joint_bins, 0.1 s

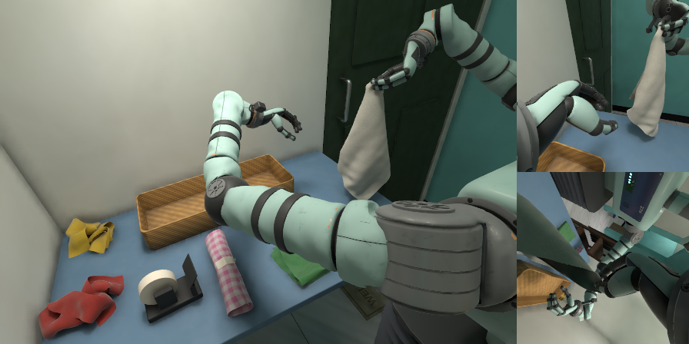R joints 75 58 -25 103 151 -87 -88, 484 -76 1152, 52 72 -46, -85 50 -18, 0, tips 14 40 102, 18 49 105, 3 43 104. L joints 75 46 -37 66 149 -91 15, 580 101 1026, -48 -53 -70, -61 77 -17, 30, tips 13 -18 104, 18 -61 105, 3 -60 105. Torso joints 197. Base. Camera -23 461 1370, 77 -30 -56, -41 -91 -8

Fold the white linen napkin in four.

128 128 128 128 129 127 128 0 128 128 128 128 128 128 128 128 128 128 128 128 128 128 128 128 94 128 128 128 128 128 128 128 128 128 128 128 128 128
